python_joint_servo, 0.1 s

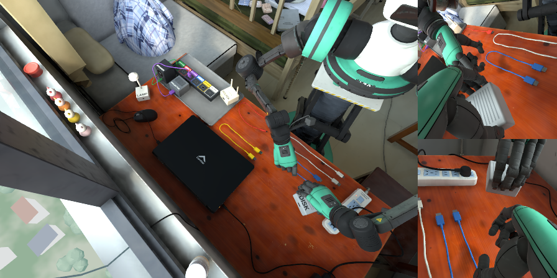R joints 29 44 -28 121 62 -69 20, 444 -83 71, -19 32 -93, 85 52 0, 20, tips 17 23 106, 17 71 108, 6 44 75, -10 41 66, -21 39 59. L joints 107 9 -116 45 -31 86 75, 556 23 121, 1 0 -100, 68 74 1, 69, tips 15 -9 125, 21 -93 125, 4 -94 125, -12 -94 121, -28 -89 109. Torso joints 212. Base. Camera 810 -222 878, -34 -23 -91, -49 87 -3
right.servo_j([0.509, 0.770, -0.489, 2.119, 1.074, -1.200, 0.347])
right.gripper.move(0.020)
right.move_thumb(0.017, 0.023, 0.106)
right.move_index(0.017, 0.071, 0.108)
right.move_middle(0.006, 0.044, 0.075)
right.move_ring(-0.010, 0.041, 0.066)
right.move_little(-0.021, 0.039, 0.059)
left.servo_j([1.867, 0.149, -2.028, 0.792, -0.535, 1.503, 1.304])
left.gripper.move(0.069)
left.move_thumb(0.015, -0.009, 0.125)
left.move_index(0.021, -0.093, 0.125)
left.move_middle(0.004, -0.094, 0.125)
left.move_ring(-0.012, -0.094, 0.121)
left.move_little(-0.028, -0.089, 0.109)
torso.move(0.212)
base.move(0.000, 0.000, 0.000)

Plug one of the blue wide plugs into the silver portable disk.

right.servo_j([0.504, 0.774, -0.485, 2.122, 1.078, -1.197, 0.345])
left.servo_j([1.870, 0.149, -2.027, 0.797, -0.535, 1.501, 1.308])
left.gripper.move(0.055)
left.move_thumb(0.019, -0.068, 0.101)
left.move_index(0.020, -0.057, 0.121)
left.move_middle(0.004, -0.074, 0.123)
left.move_ring(-0.012, -0.084, 0.122)
base.move(0.010, 0.038, 0.002)
